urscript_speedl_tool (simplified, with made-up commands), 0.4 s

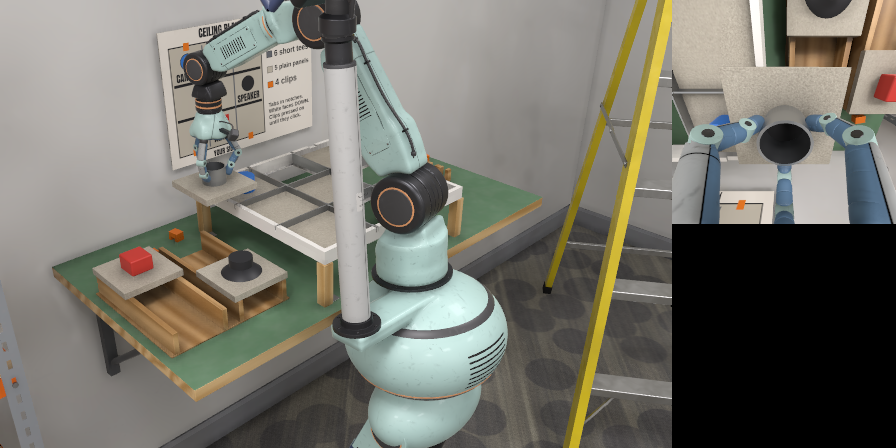R -289 664 1527, -1 100 1, -97 -1 -24, 51, tips 0 -33 146, 29 18 146, -28 17 146. Base. Camera 891, 0 47 88, 100 0 0

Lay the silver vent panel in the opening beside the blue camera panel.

speedl(in_tool([-0.042, -0.044, -0.021, 0.00, 0.00, 0.00]), a=5)
rq_move(190)
set_thumb([0.000, 0.000, 0.000])
set_index([0.000, 0.000, 0.000])
set_middle([0.000, 0.000, 0.000])
set_base([0.000, 0.000, 0.000])
